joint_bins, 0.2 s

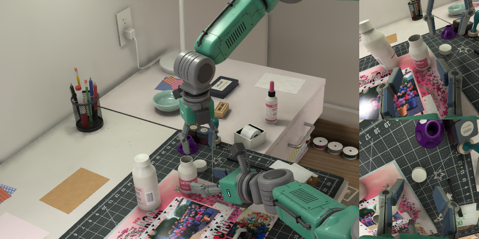R joints 99 7 50 60 -60 -63 -69, 633 -121 74, 0 0 -100, -93 -37 0, 55. L joints 71 27 76 93 -15 25 94, 615 7 64, 67 -65 -36, -70 -71 -2, 64. Torso joints 294. Camera 590 982 851, 7 -84 -53, -100 -3 -7

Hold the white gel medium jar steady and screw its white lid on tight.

127 127 128 126 129 127 125 122 125 128 131 127 126 128 130 140 128
